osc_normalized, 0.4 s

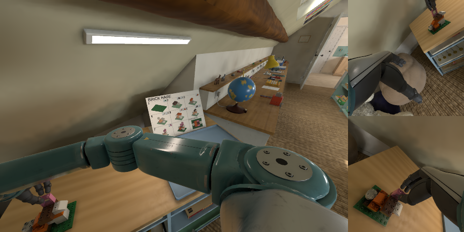R 648 -1 133, -1 1 -100, 87 -48 -1, 16, tips 15 30 125, 24 61 126, 7 62 126. L 431 419 193, 0 0 -100, -96 29 0, 96, tips 15 12 123, 21 -106 124, 4 -106 125. Base. Head -55 30. Camera 162 -74 567, 49 -71 -51, -82 -57 0

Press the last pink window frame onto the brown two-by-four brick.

[-0.196, -0.365, 0.136, 0.000, -0.004, 0.283, 0.37, -0.001, -0.034, 0.000, 0.000, 0.042, 0.000, 0.000, 0.036, 0.000, 0.000, 0.000, 0.000, 0.000, 0.000, 0.000, -1.00, 0.000, 0.000, 0.000, 0.000, 0.000, 0.000, 0.000, 0.000, 0.000, 0.000, 0.000, 0.000, 0.000, 0.000]
